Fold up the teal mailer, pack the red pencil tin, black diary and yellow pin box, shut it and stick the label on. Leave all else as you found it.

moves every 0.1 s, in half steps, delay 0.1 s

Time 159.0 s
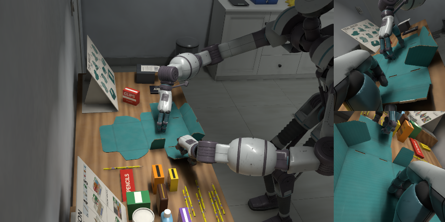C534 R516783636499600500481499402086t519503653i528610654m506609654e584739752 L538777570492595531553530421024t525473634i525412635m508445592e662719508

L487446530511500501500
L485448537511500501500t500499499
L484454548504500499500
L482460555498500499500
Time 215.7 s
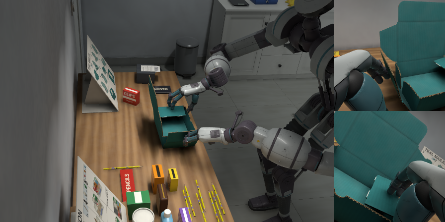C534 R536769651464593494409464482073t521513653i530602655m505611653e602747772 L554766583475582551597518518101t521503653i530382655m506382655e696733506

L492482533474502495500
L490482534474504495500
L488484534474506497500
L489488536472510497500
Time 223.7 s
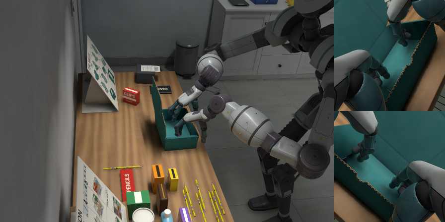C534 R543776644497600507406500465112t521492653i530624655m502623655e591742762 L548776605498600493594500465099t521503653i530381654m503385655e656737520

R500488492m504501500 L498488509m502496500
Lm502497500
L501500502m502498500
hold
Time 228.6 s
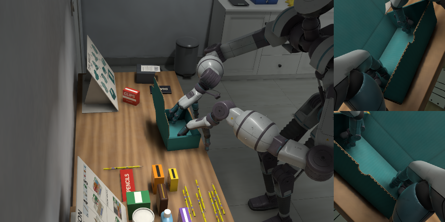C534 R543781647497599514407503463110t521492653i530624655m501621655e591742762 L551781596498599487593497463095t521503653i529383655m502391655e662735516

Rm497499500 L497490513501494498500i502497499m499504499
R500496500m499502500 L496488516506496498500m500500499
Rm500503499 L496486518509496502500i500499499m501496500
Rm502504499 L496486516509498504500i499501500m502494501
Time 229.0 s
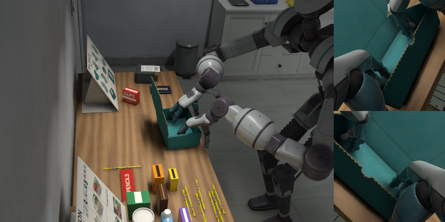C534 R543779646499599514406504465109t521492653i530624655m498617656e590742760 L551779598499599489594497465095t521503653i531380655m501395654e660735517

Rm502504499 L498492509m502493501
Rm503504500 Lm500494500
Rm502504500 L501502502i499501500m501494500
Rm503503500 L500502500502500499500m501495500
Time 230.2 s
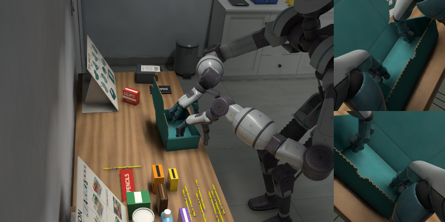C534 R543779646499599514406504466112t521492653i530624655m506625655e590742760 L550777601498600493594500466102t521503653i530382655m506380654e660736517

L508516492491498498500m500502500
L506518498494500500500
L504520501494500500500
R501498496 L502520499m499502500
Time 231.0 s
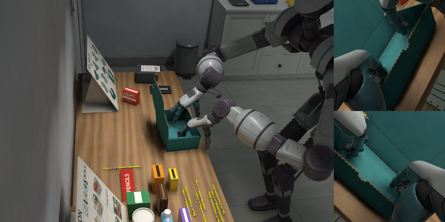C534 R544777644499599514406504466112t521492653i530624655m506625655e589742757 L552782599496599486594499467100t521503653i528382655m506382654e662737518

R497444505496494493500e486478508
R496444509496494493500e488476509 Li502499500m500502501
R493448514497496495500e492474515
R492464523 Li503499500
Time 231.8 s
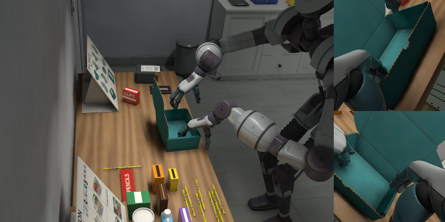C534 R543761651502599511408507461112t521492653i530624655m506625655e588734765 L552782599495599487595501467100t521503653i529382654m506382655e663737517

R496524499
R498522499 Lm499500500
R498524499
R498528501
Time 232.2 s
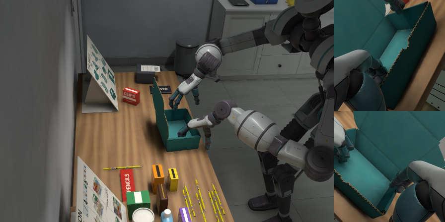C534 R543763651502599511408506461112t521492653i530624655m505624654e589735766 L552782599495599487595500467100t521503653i530382654m506382655e663737517

R498526501 Li503499501
Lm500501500
Li503500501
Rm501501502 Lm501501500
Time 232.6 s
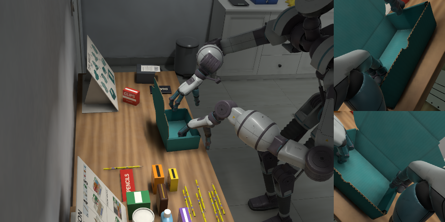C534 R543764651499600510408503461112t521492653i530624655m505624653e590736766 L552782599495599487595500468101t521503653i530381655m505382655e663737517

L498518499
Rm501502502 L499510498
Rm501502502 L500504494498504492500
L499504490500516492500i502501500
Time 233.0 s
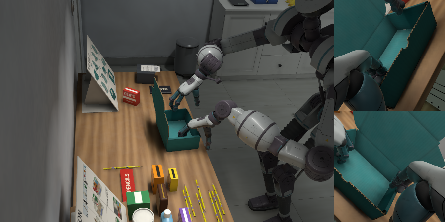C534 R543764651498600510408502461112t521492653i530624655m505623654e590736766 L553782598496599487595500468102t521503653i530380655m506381655e663737517

Rm501503502 L496504486502528491500
L495504483502534493500i501503500
Rm501504502 L495504481504536493500i500504500m499501500
L493504481505538495500i500505500
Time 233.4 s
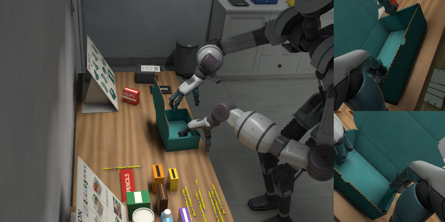C534 R543764651498600510408502461111t521492653i530624655m506623654e590736767 L553782596496599489586497449102t521503653i532379654m506382655e664731513

L491506482505538495500
Rm500505502 L493506481505538495500i499503500
Rm500505501 L493504481505538495500
L493504481507538494500
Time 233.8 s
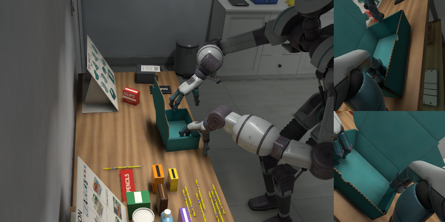C534 R543764651498600510408502461111t521492653i530624655m506623655e590736767 L552782592496600493568497427101t521503653i531382654m505381655e663727511

Rm500506501 L491504482507538494500
L491504482505536495500i499500501
L491504484505536495500i499498501m500502500e475492507
L491504484505534495500i500498500
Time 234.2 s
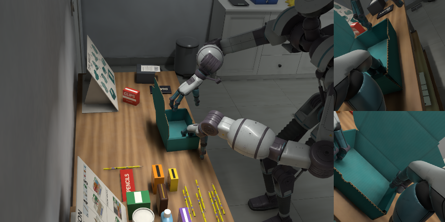C534 R543764651498600510408502461111t521492653i530624655m506623655e590736767 L551782589497600497548499412100t521503653i530384655m505381654e660726512

Rm501506500 L492504486503528495500
Rm501507500 L496504493501514498500m501503500
hold
hold
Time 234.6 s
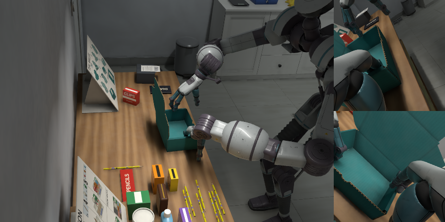C534 R543764651498600510408502461112t521492653i530624655m506623654e590736767 L550783587499600500530500404101t521503653i530382655m505381654e656726513

hold
Rm500506501
hold
Rm500507501 L495506497
L493506498
L495506497
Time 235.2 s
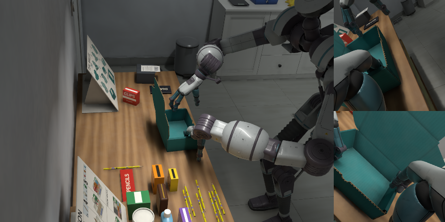C534 R543764651498600510408502461112t521492653i530624655m506624654e590736767 L550783587499600500530500405101t521503653i530382655m506382654e656726514

hold
L495506497499500498500
Lt500501500i500501500
L496506499t500497500i500504500m499501500
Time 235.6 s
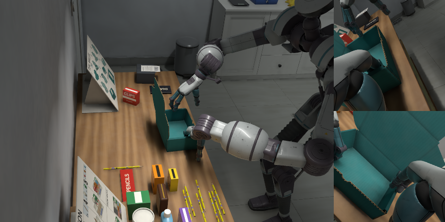C534 R543764651498600510408502461112t521492653i530624655m506624655e590736767 L550783587499600500529501404101t521503653i530382655m507382654e656726514

Rm500506500 L496506501t500494500i500507500m499500500
L495506503t500490500i500510500
L495506503t500490499i500499500
L495506503t500490499
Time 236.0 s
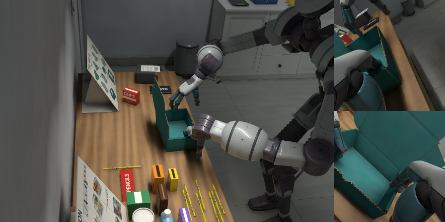C534 R543764651498600510408502461112t521492653i530624655m506624654e590736767 L550783587500600500529501404089t521495654i530389654m506383654e655726514

L495506505t500490500
Rm500506501 L495506505t500490500
L495506505t500489500
L495506505t500491500
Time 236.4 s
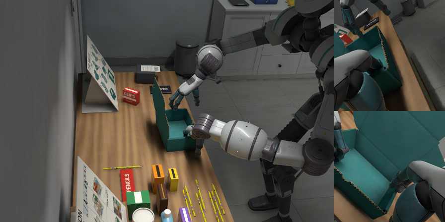C534 R543764651498600510408502461112t521492653i530624655m506625654e590736767 L550783588500600500530501404079t521483653i530384654m506383654e655726514

L493506506t500492500
L493506506t500493500
L494504508t500494500
L494506508t500494500
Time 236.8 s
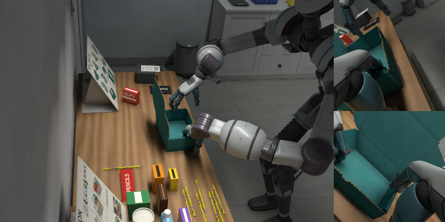C534 R543764651498600510408502461112t521492653i530624655m506624654e590736767 L549783589499600500530501404069t522473653i530384654m506383654e654727515

L494506508t500504500i500503500m500502500
L494506508t500497499i500508501m500505501
L494506508t501488497i499514501m500507501
L496506507t502480495i499516501m500508501
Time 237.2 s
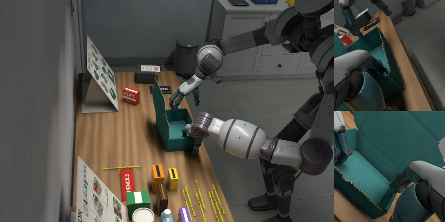C534 R543764651498600510408502461112t521492653i530624655m506624654e590736767 L548783591499600500530501404063t522471653i530388655m506387654e653727516

Rm500506502 L495506505m500505500
L495506503t501487497i500516499m500508499
L494508502t500492498i500515498m500508499
L495508503t500492498i500514498m500508499
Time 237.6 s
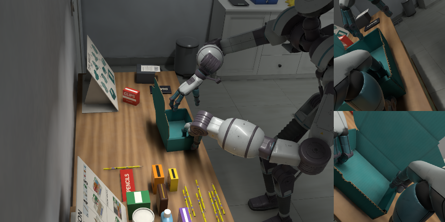C534 R543764651498600510408502461112t521492653i530624655m506624655e590736767 L548783593500600501530501404031t523452649i529403655m506398654e652728516

Rm500506500 Lt500488497i500511498m500509499
L495506505t501486496i500508499m500507499
L494506508t501486496i500506499m500506500
Rm502506500 L492506510t501486496i500506500m500505500
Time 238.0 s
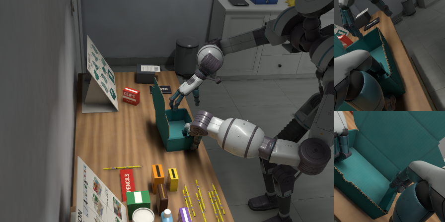C534 R543764651498599510408502461113t521492653i530624655m504626655e590736766 L548783593500600500530500405019t523448648i529412653m506407653e652728517

L492506510t501485495i500506499m500504500
Rm503503501 L492506510t501485495i500506499m500504500
Rm504500501 L494506510t500489497i500504499
Rm504498501 Lt499494499i501500500m500501500
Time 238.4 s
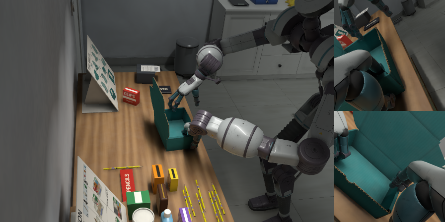C534 R542765651498599510408502462115t521492653i530624655m504631654e590736766 L548783594500600500530500404011t524445648i529416653m506411653e651728517

Rm505496502 Lt499499501i500496501m500498501
Rm505495502 Lt499502501i500494501m500497501
Rt500501500i500498500m503496501 Lt500497499i500496501
Rt500504500i500495500m501494501 L496504501t501487494i500503499m500502499
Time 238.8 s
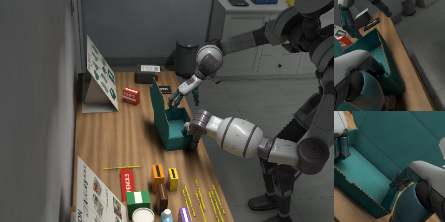C534 R542765651498599510408502462115t521492653i530624655m505630654e590736766 L547783595500600500530500404018t523449651i530412654m506410654e651728517

Ri500495500 L495500497t502480492i500508499m500504499
Rt500503500i500496500m501493501 L495498497t502481492
R502514499t500503500i500495500m502492501 L496494499t502482492i500509499m500504499
R502498501t500503500 L496492499t501483492m500504499
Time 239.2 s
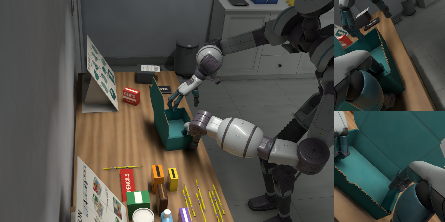C534 R542765651499599510408503462107t521496654i530618655m503629653e590736766 L547783593500600500530500404009t524444649i530415654m506413653e651728517

R502480501t500503500i500496500m503492502 L496492499i500507498m500504499
R500462500t500503500i500495500m501493501e482478494 L497492497t501486494
R499448498t500503500m500495500 L499494496i500508498
R498442494499496498500t500503500i500495500m500495500
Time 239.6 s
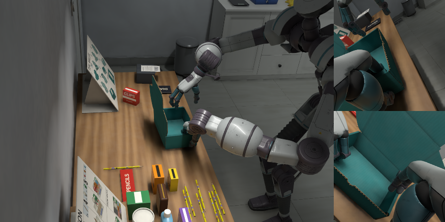C534 R542759651502599511408506461095t521500654i530612655m506620655e588734766 L547781593500600500529500404005t523440648i530416653m506414653e651727517

R496446486496490499500t500503500i500495500m500495500 Lm500505499
R491464475492480502500i500495500m500495500 Lt501487494
R487484466490470503500t500503500i500495500m500495500
R486498462488468503500i500495500m500495500
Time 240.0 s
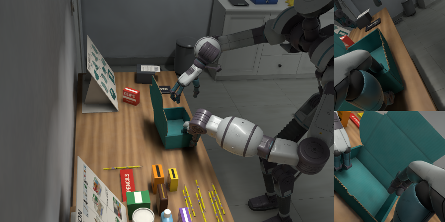C534 R541750647500600507413504451086t522504654i530606655m506614654e584730764 L547781593500600500529500404005t523440648i530416653m506414653e651727517

R485502460488468503500t500502500i500495500m500495500
R485504460486466504500t500503500i500495500m500495500
R483504461487466506500i500495500m500495500e503500503
R486506462487468506500t500503500i500495500m500495500
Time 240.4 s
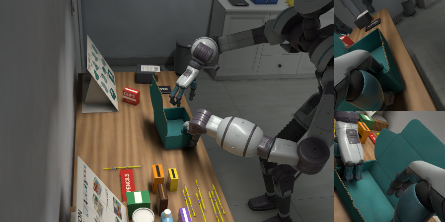C534 R538749638497600499428497431077t522507654i530600655m506608655e584730764 L547781593500600500529500404005t523440648i530416653m506414653e651727517

R485504460486468504500t500503500i500495500m500495500
R483506461486466504500t500503500i500495500m500495500
R483504461486466504500t500503500i500495500m500495500
R485506460486468504500t500504500i500495500m500495500 Lt502486494
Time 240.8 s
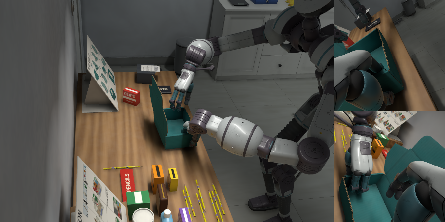C534 R535750629495599489448488416067t522510654i529593655m506602655e584731762 L547781593500600500529500404005t523440648i530416653m506414653e651727517

R485506460488468503500i500495500m500495500
R483506461488466503500t500504500i500495500m500495500
R484504463486468504500t500505500i500495500m500495500 Lt502486493m500507498
R487504466488472503500i500495500m500495500
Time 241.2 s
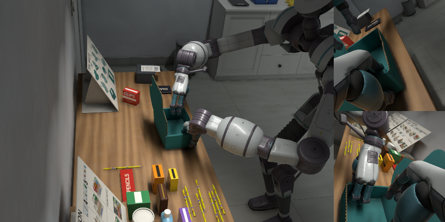C534 R531751620497598480470480407057t522514654i529587655m506595655e582731757 L547781593500600500529500404005t523439649i530415654m506413653e651727517

R488502472490478503500t500505500i500495500m500495500 L500500500
R493500483494488502500t500506500i500495500m500495500
Rt500506500i500495500m500495500
Rt500506500i500494500m500495500
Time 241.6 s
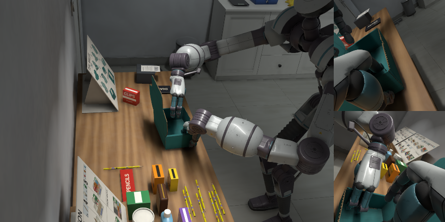C534 R529751615499597474483474405042t522522654i529580655m506588655e580732752 L547781593500600500529500404004t523439649i530415654m506414653e651727517

Rt500506500i500494500m500495500 L500500500
Rt500507500i500494500m500495500
Rt500507500i500494500m500495500
Rt500507500m500495500 L502498499
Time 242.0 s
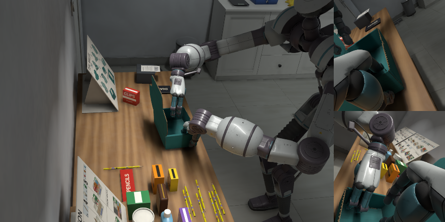C534 R529751615498597474483474405030t522528654i529574655m506583655e581732752 L547781593500600500529500404004t523439649i530415654m506414653e651727517

Rt500507500m500495500
Rt500507500m500495500
Rt499507500m500495500
Rt499507500m500495500 L500500500
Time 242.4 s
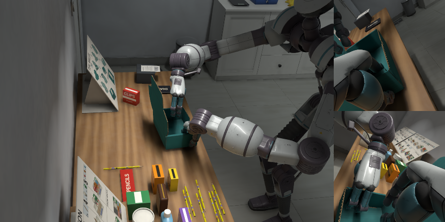C534 R529751615498597474483474405017t522536654i529570655m506576655e581733752 L547780593500600500529500404004t524439649i530415654m506414653e651727516

Rt500507500m500495500
Rt500503499i500499499m500499499
R498504494498496501500t501507498i500496499m500498499
R496512476496490501500t500503500i501500500m500499500 L500504500
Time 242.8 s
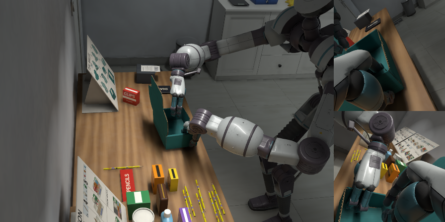C534 R529751615498596474484474405006t522544653i529569654m506572654e581733752 L547780593500600500529500404004t524439649i530415654m506414653e651727516

R495518458496484501500 L500508500
R494522446494478502500 L500512500t502485493i499508499
R493522444493478504500i500501500 L499510498
R493524444493478504500e488508439
